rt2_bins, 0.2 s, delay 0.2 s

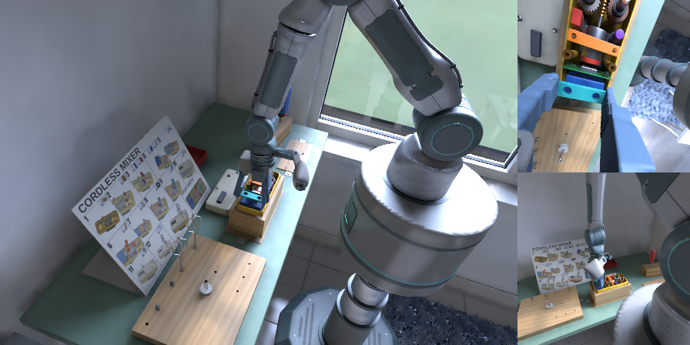R 410 24 913, -13 1 -99, -98 13 13, 67. Base. Camera 351 767 1661, 8 -75 -66, -97 -20 10

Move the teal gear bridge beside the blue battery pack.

0 128 128 128 128 128 128 75 128 128 128
